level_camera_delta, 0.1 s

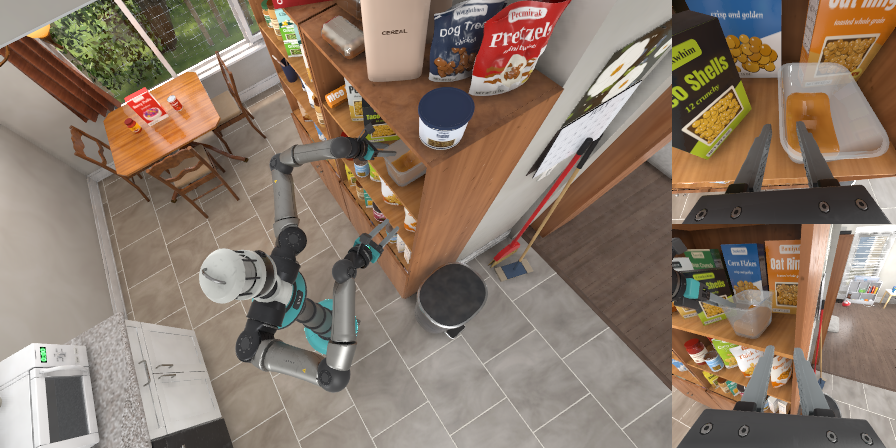R 25 900 392, 60 36 71, 73 10 -67, 28. L 44 934 715, 70 62 35, 51 -9 -85, 35. Camera 2493, -15 90 41, 99 16 0

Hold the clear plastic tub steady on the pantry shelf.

R500500500500500500500 L499499500500500500503
